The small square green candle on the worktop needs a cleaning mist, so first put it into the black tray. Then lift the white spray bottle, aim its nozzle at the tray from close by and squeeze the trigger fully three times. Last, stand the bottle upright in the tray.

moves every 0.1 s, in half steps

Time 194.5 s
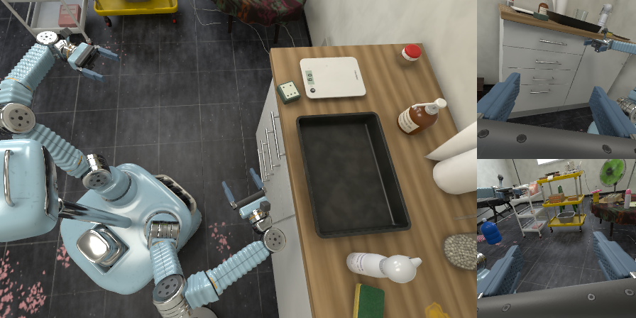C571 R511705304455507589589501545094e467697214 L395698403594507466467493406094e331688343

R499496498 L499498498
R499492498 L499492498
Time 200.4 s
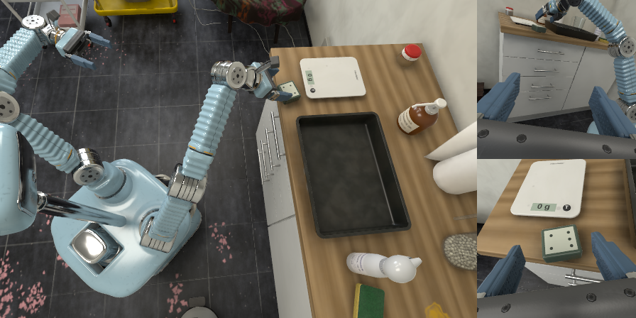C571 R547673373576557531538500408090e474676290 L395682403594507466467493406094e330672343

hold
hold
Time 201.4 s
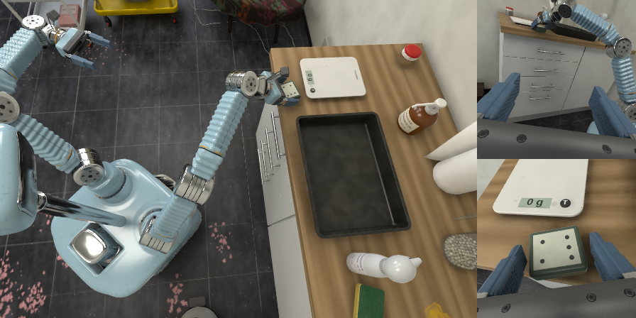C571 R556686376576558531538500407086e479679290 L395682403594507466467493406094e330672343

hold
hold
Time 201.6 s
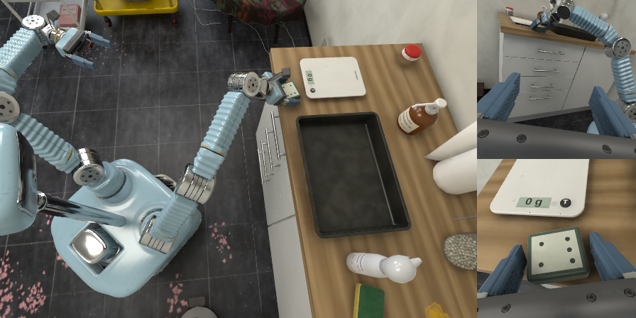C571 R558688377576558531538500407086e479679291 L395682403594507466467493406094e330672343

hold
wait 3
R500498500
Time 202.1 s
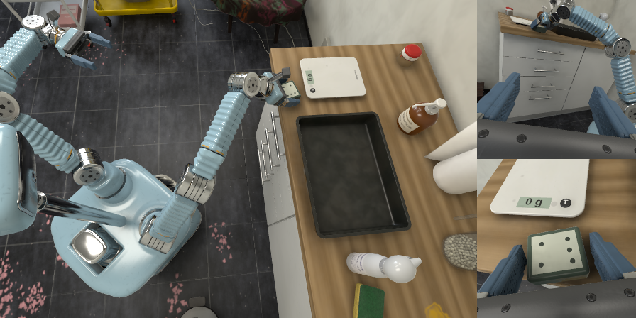C571 R558687377576558531538500408086e479679290 L395682403594507466467493406094e330672343

hold
hold
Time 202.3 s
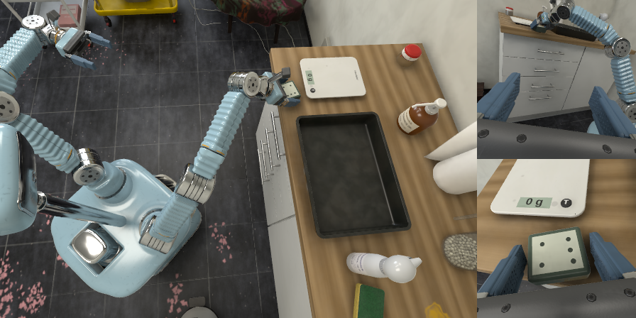C571 R558688377576558531538500408086e479680291 L395682403594507466467493406094e330672343

hold
R500496497500500500472
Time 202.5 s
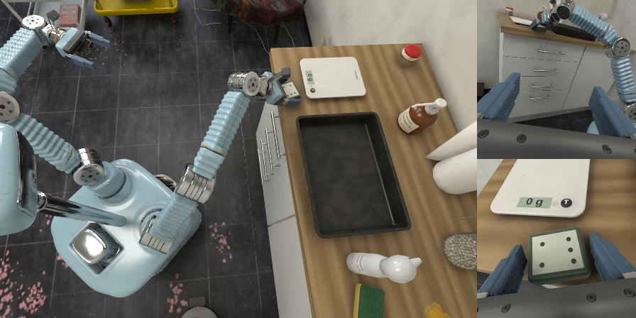C571 R558688377576558531538500408086e479680291 L395682403594507466467493406094e330672343

hold
hold
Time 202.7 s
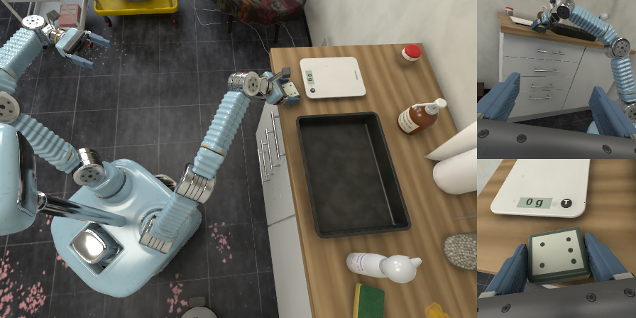C571 R558687377576558531538500408074e479680291 L395682403594507466467493406094e330672343

hold
R498494497
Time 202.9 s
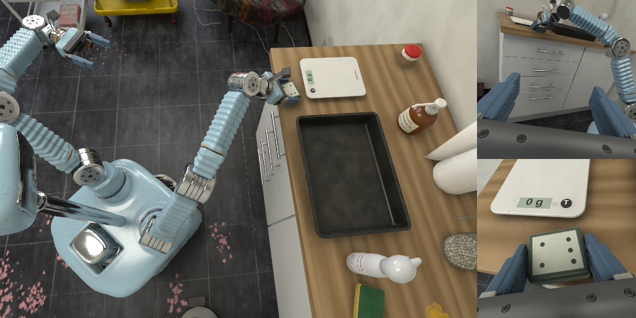C571 R558688377576558531538500408074e479680291 L395682403594507466467493406094e330672343

R498474494502500496500
R497448492506500491500
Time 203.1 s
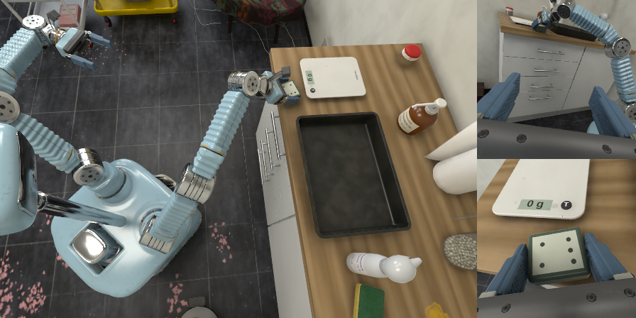C571 R557686377576557531538500408074e479679291 L395682403594507466467493406094e330672343

R499416484508500484500
R502402474509500481500
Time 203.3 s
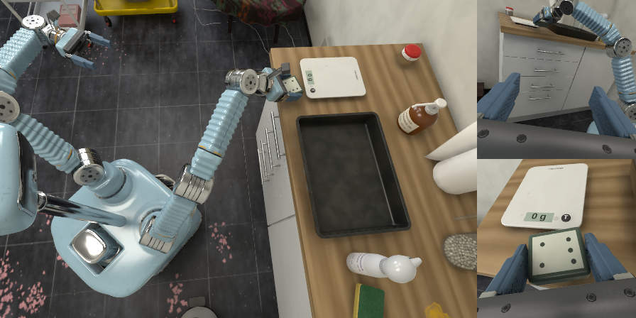C571 R557679376578553533538501408074e478679290 L395682403594507466467493406094e330672343

R520412449506502484500
R539442426
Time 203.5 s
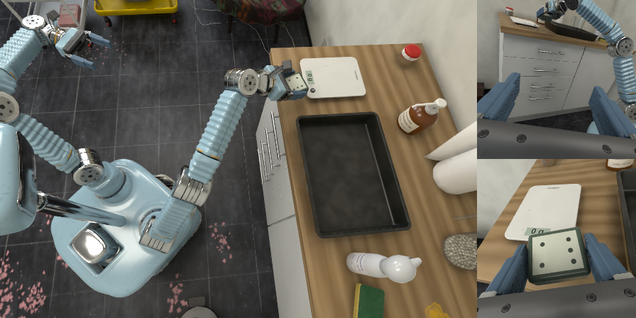C571 R560669370582547533537500407074e477677288 L394682403594507466467493406094e330672343

R556472409500504497500
R560488404500504503500
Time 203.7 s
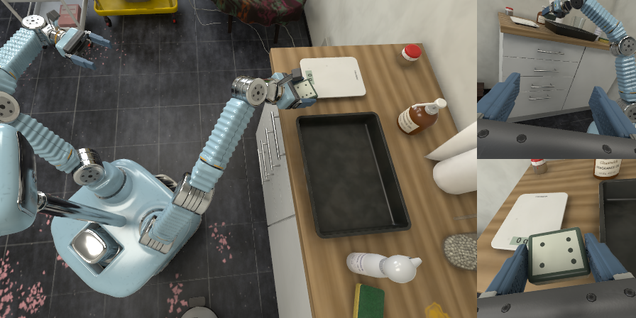C571 R565667361583546533536500407074e478676283 L395682403594507466467493406094e331672343

R563498402499504506500
R561498403499504506500
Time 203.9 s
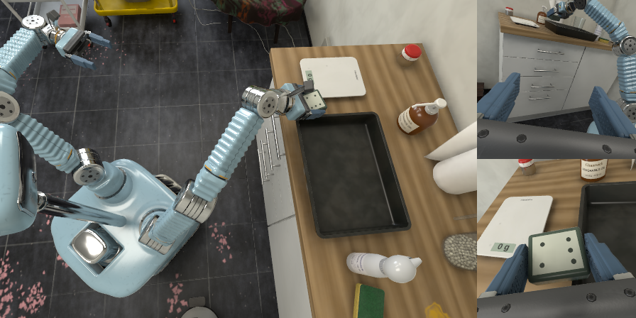C571 R572667352582548531535501406074e480675278 L395682403594507466467493406094e331672343

R561498403498504504500
R560500404498504504500
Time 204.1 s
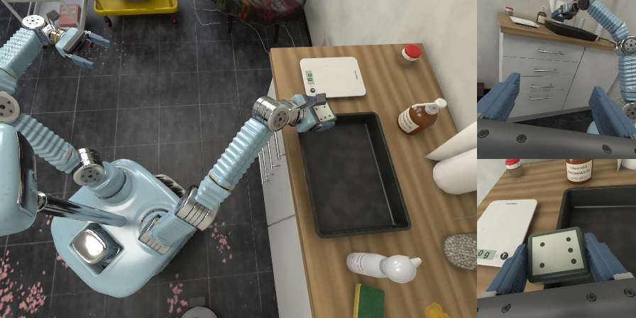C571 R578667342582550530534500406074e482675273 L395682403594507466467493406094e331672343

R560506404499504506500
R559512403499504506500
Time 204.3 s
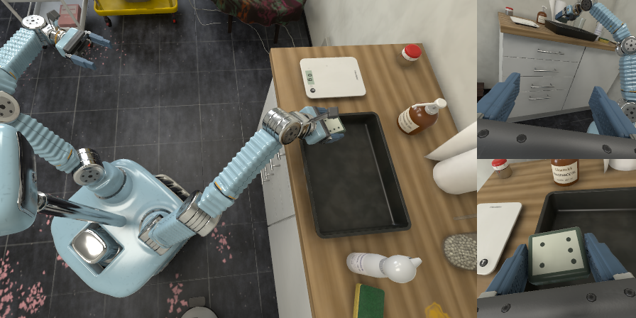C571 R582668335581551529533501406074e483676270 L395682403594507466467493406094e331672343

R557524404497504507500
R554534406497504507500
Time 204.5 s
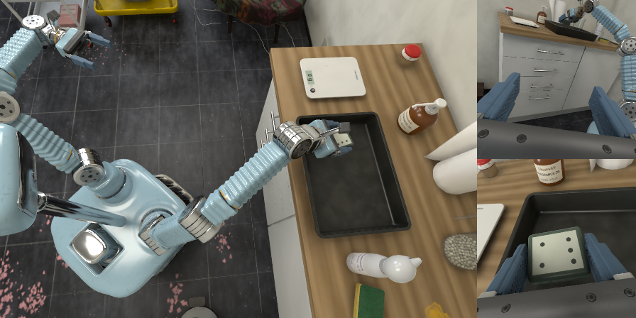C571 R589671324580553527532501405074e485676266 L395682402594507466467493406094e331672343

R553544409497504507500
R550548414497504507500
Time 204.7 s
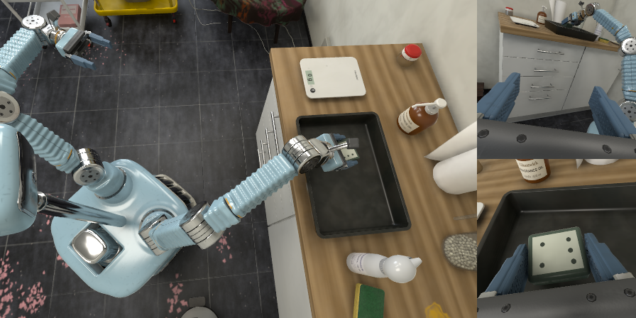C571 R595676315579555526531501405074e486676262 L395682402594507466467493406094e331672343

R540542428
R526530447498502504500
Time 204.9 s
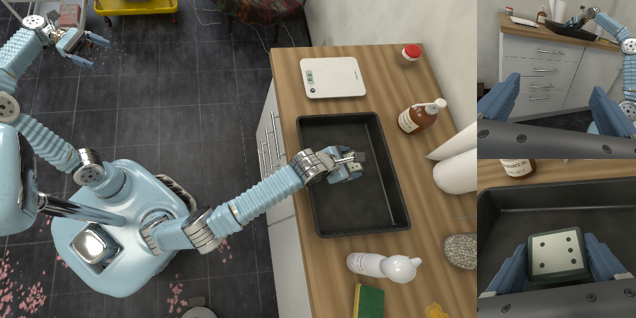C571 R598679309579557525530501405074e487677259 L395682402594507466467493406094e331672343

R514514471
hold
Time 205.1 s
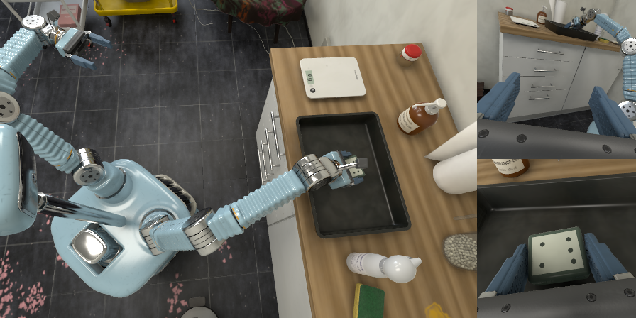C571 R600682306578558524530500404074e488677258 L395682402594507466467493406094e331672343

hold
hold
hold
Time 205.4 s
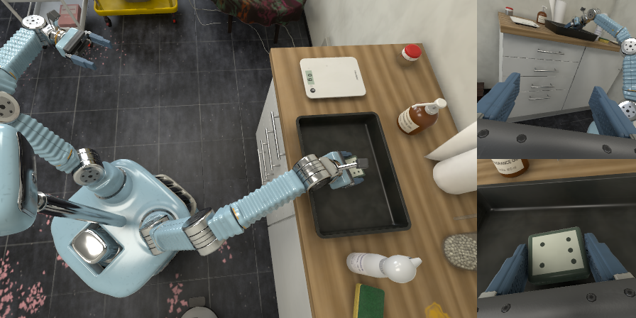C571 R600682306578558524530500404074e488677258 L395682402594507466467493406094e331672343

hold
hold
R497496500
hold
R497496500
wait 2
R499506498
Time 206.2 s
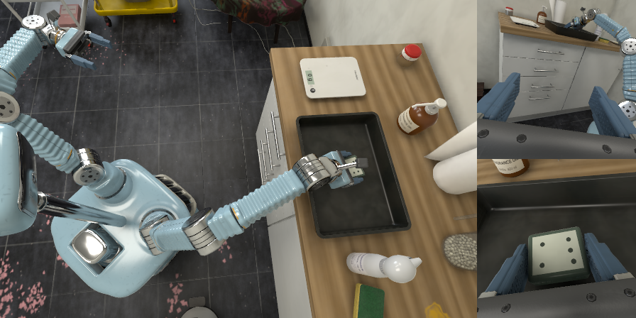C571 R600682306578558524530500404074e488677258 L395682402594507466467493406094e331672343

R497516500
R499522498
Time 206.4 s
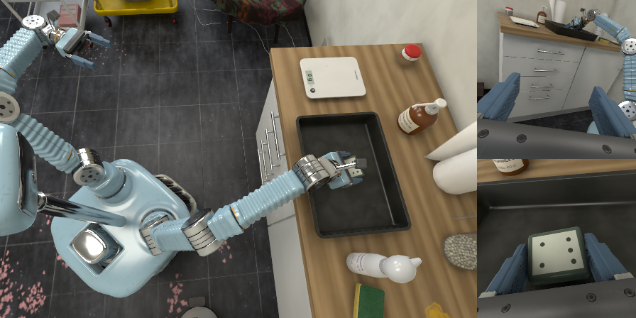C571 R600684306578558524530500404074e487677257 L395682402594507466467493406094e331672343

R499520498500500500513
R499512498
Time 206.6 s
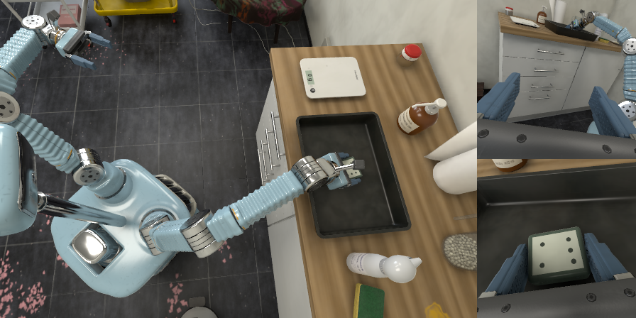C571 R600686306578558524530500404078e486677257 L395682402594507466467493406094e331672343

hold
hold
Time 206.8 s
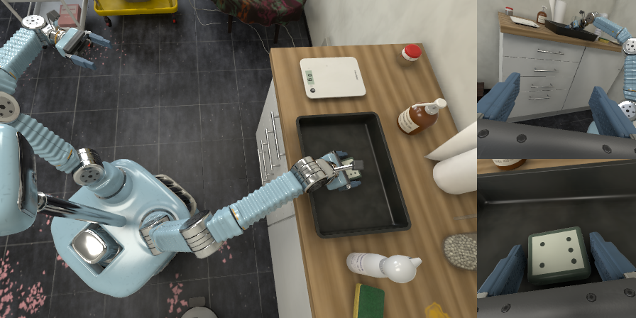C571 R600687306578558524530500404087e486676256 L395682402594507466467493406094e331672343

hold
hold
R492476496 L516494484497502500500
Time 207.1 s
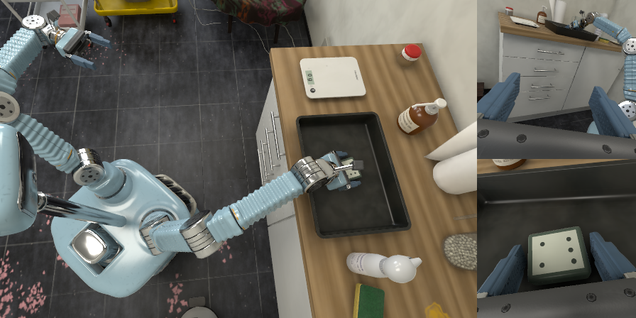C571 R600687306578558524530500404087e486676256 L395682402594507466467493406094e331672343

R484452492 L535490466494504502500
R472424481503500493500 L559486444491508501500
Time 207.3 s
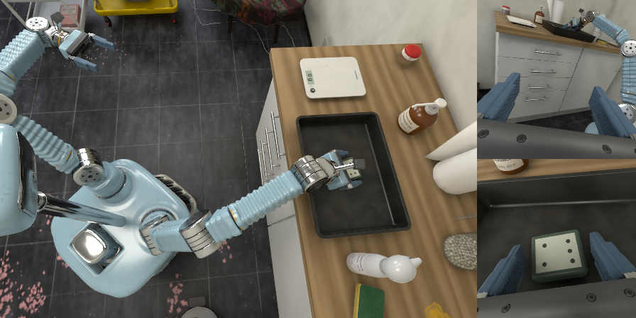C571 R598681305578558524530500404087e486676257 L399681398593507465465490407094e329672341

R464412469506500484500 L574484431487510502500
R458416454509500474500 L584482424485510503500
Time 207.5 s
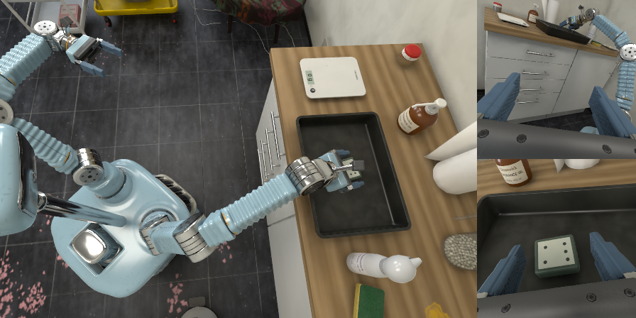C571 R594672302582552525530500404087e483674254 L407680391592505461462486409094e327672339

R457434442510500469500 L584480421485510503500
R458448437511502463500 L586480420487510502500
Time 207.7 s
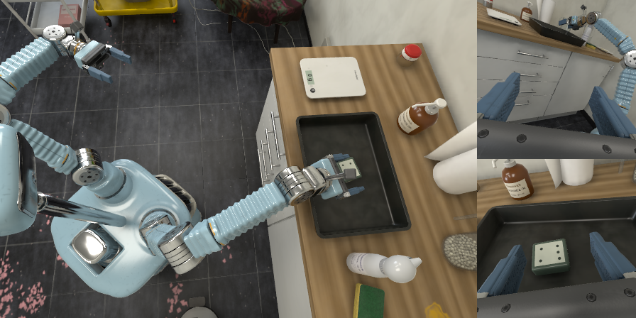C571 R590667296587541527529500404087e475671248 L416678384590505457459481411094e326673338

R458452437511502460500 L586482420484510501500
R457452439512500462500 L585482423484510501500
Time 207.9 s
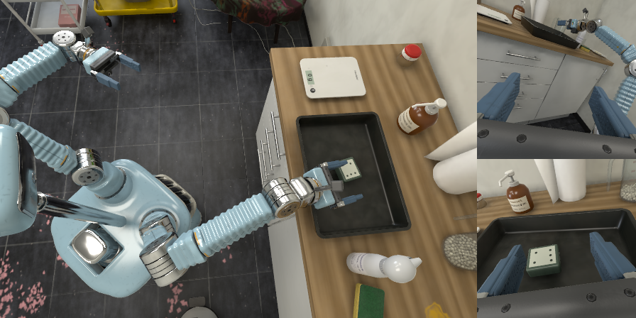C571 R586662290592528528529500404087e465669242 L424677376589503454456476413094e326673338

R458450437512500462500 L585482423485510503500
R458452434512500462500 L585482423485510503500
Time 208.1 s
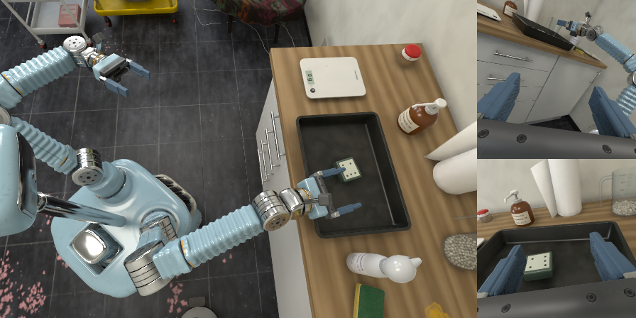C571 R582658284595514528529500404087e457667237 L433675369587502451453471416094e327672338

R457452435511500463500 L585480423485510503500
R458454434511500463500 L587482422484512501500
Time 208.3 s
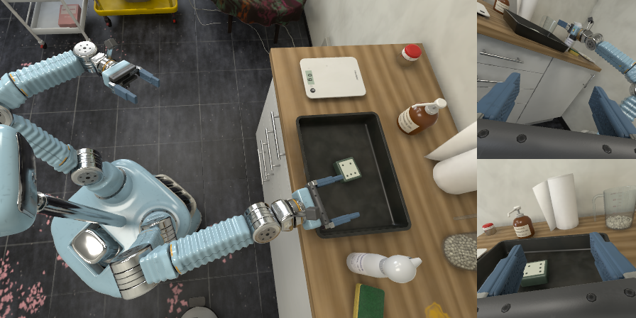C571 R578653277596501529529500404087e449667235 L442673361585500448451466420094e330671340

R459456431511498463500 L587480422486510500500
R465460426512498462500e447488550 L585482423484510501500
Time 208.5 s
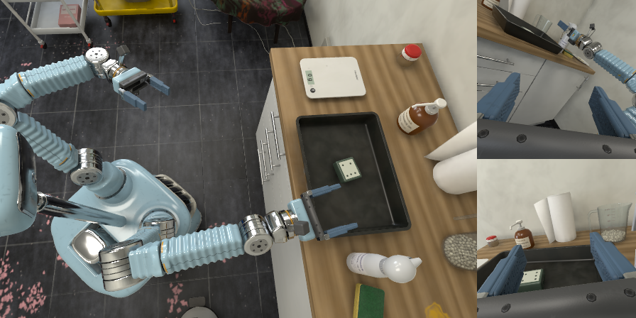C571 R574650271595488529529500404087e441665239 L450672354583498445448462423094e334670341

R471462417512496462500e470494533 L586480420484510501500
R485472405512494465500 L585480423484510501500
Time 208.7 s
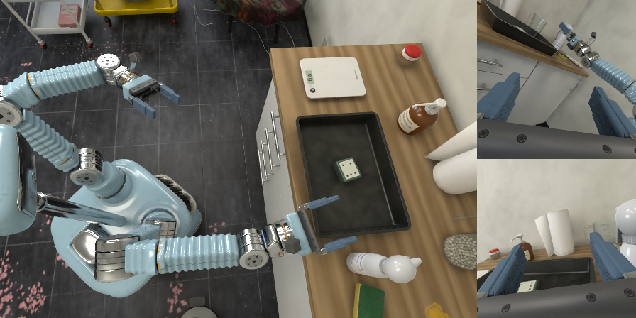C571 R572647265593478529530500405087e438665243 L456671348582496442446459427094e338669343

R498486396511490468500 L587480422485510503500
R521506397508486480500 L585480423485510503500
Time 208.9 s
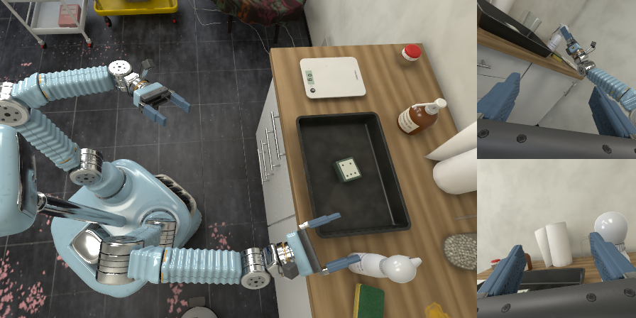C571 R572646252588465532534501406087e440665242 L467669338579494439444453432094e345668345

R539526406503484493500 L585480423484510501500
R546538419494482509500 L585480423484510501500
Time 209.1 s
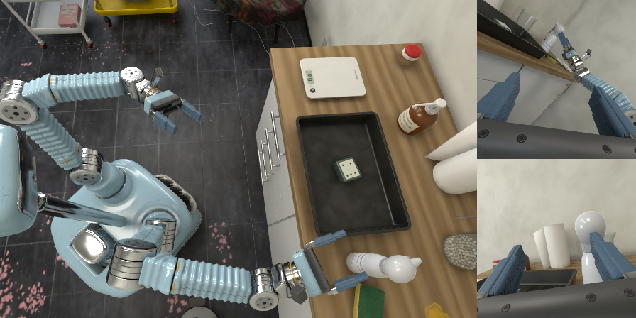C571 R575648245586464536538501408087e446666239 L473667333577492437442450435094e352667346

R538540429488484521500 L586480425484510501500
R524536444485486530500 L586478425486510500500
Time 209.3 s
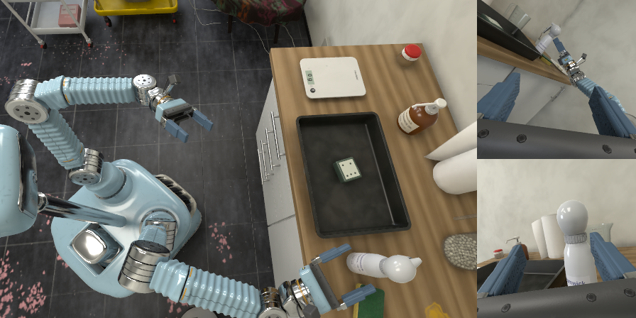C571 R580654236586473543545499411087e453667238 L484665323575489434440446441094e360667347

R515530458483490534500 L585480426486510500500
R505524469481492535500 L584480424484510501500e594506488
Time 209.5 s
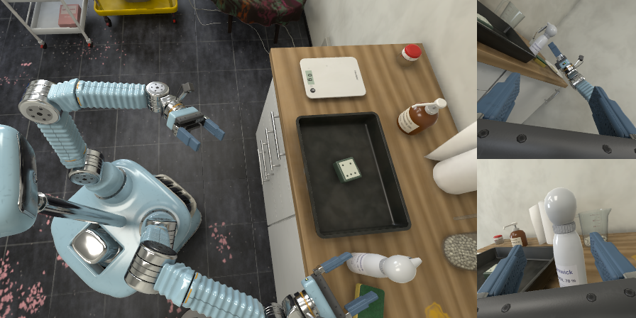C571 R582656234587483547548500412087e457667237 L491664318573487433439444445094e369667347

R502522474480492534500 L584480424484510501500
R497520478481492533500 L585478423484510501500
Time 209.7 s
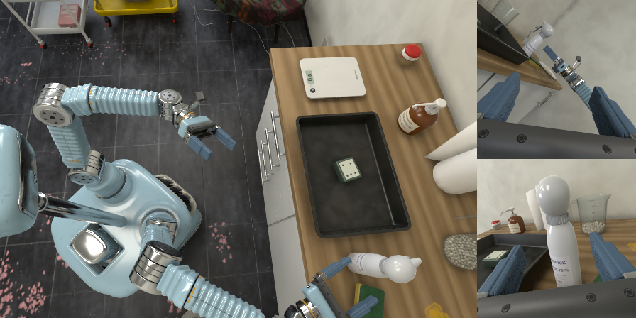C571 R582659231587497550550499413087e460668237 L499663310570484431437440450094e378668345

R496518481481494533500 L585478426484510501500
R494512485485496528500 L585480426484510501500
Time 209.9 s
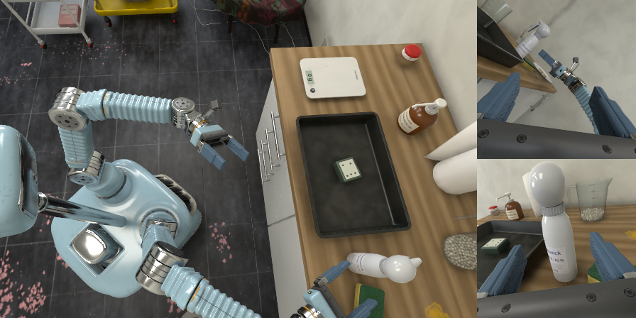C571 R582661228584513552552500415087e463669237 L510660301567480429436437457094e388670343

R494508487488498521500 L583480430484510501500
R495504493 L570484439487508502500
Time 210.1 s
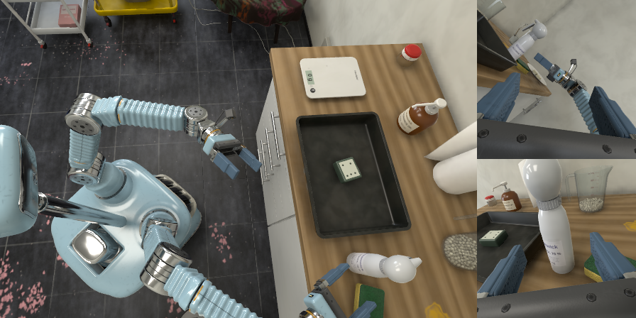C571 R582663227583520552553500415087e465670236 L518659294565477427435434463094e398673341

L549488458490504500500
R496496501500500500500 L524490476494502499500
